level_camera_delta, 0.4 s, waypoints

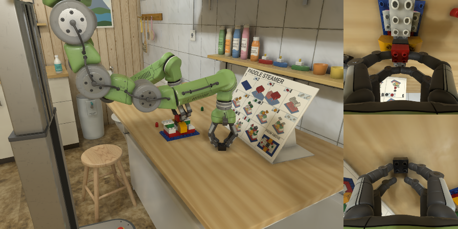R 194 479 908, 0 100 1, -100 0 8, 30, tips 18 -23 146, 18 24 146, -18 15 146, -18 -18 146. L 42 424 1048, 21 97 9, -42 0 91, 25, tips 18 19 131, 18 -22 131, -18 -5 130, -18 5 130. Base. Camera 1360, -1 36 93, 100 2 0

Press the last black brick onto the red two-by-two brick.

R501501501500500500502t500499500i500501500m500492500r500506500 L500511501500500500485t500480487i500532480m500527477r500473477
